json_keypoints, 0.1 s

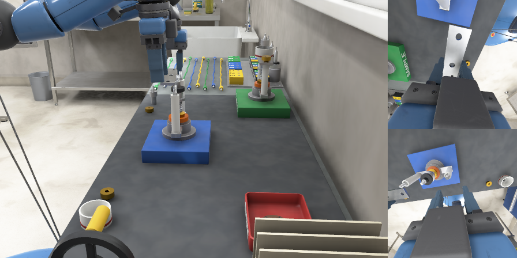R 576 -68 1074, 5 1 -100, -1 -100 -2, 49. L 570 183 1008, 0 0 -100, -100 0 0, 40. Base. Camera 706 -886 1288, -6 92 -39, 100 6 -1
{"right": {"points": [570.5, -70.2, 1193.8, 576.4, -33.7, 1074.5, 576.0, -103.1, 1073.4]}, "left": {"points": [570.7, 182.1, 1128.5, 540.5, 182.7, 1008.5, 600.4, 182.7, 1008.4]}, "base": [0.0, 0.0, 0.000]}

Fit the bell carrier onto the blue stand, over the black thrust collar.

{"right": {"points": [544.9, -115.4, 1179.3, 553.0, -79.0, 1060.1, 552.6, -148.4, 1059.1]}, "left": {"points": [577.1, 148.7, 1167.1, 551.0, 149.1, 1047.1, 602.9, 149.0, 1047.1]}, "base": [-0.1, -0.1, 0.000]}
